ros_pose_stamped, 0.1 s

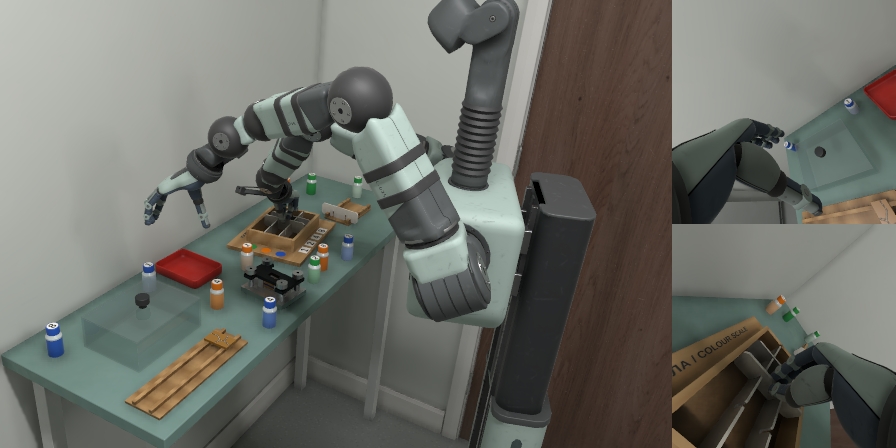R 463 -457 58, -4 -14 -99, -19 -97 15, 0, tips 12 33 104, 20 44 106, 5 44 105, -8 35 48. L 561 29 271, 0 0 -100, -100 0 0, 81, tips 13 10 103, 18 -89 104, 3 -89 105, -11 -90 102. Base. Camera 157 1059 825, 10 -89 -45, -99 -15 8
right_pose: {position: {x: 0.4632, y: -0.4565, z: 0.0575}, orientation: {x: 0.992, y: -0.098, z: -0.014, w: 0.073}}
right_gripper: {position: 0.0000}
right_thumb: {thumb_x: 0.0125, thumb_y: 0.0328, thumb_z: 0.1045}
right_index: {index_x: 0.0199, index_y: 0.0440, index_z: 0.1056}
right_middle: {middle_x: 0.0055, middle_y: 0.0439, middle_z: 0.1052}
right_ring: {ring_x: -0.0084, ring_y: 0.0354, ring_z: 0.0477}
left_pose: {position: {x: 0.5612, y: 0.0292, z: 0.2711}, orientation: {x: -0.707, y: 0.707, z: 0.001, w: 0.000}}
left_gripper: {position: 0.0806}
left_thumb: {thumb_x: 0.0126, thumb_y: 0.0103, thumb_z: 0.1033}
left_index: {index_x: 0.0178, index_y: -0.0890, index_z: 0.1043}
left_middle: {middle_x: 0.0034, middle_y: -0.0895, middle_z: 0.1053}
left_ring: {ring_x: -0.0106, ring_y: -0.0901, ring_z: 0.1021}
base: {forward: 0.0000, left: 0.0000, turn_left: 0.000}

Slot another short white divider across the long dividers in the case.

right_pose: {position: {x: 0.4636, y: -0.4566, z: 0.0525}, orientation: {x: 0.992, y: -0.098, z: -0.014, w: 0.073}}
right_thumb: {thumb_x: 0.0135, thumb_y: 0.0423, thumb_z: 0.1011}
right_index: {index_x: 0.0185, index_y: 0.0386, index_z: 0.1036}
right_middle: {middle_x: 0.0045, middle_y: 0.0387, middle_z: 0.1032}
right_ring: {ring_x: -0.0084, ring_y: 0.0346, ring_z: 0.0483}
left_pose: {position: {x: 0.5611, y: 0.0290, z: 0.2711}, orientation: {x: -0.707, y: 0.707, z: 0.002, w: 0.000}}
